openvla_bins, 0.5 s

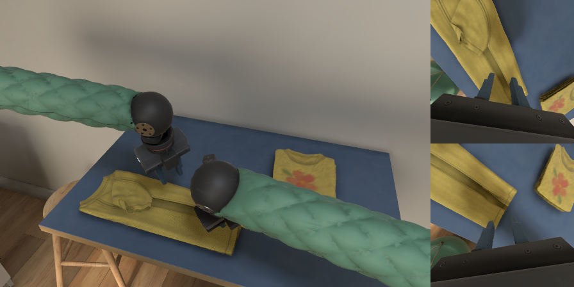R 33 163 706, 15 44 88, 85 -51 11, 35. L -109 76 778, 8 64 76, 83 -47 31, 34. Camera 669, 0 -79 -61

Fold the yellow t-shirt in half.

124 132 124 117 156 184 87 178 122 140 98 172 178 87
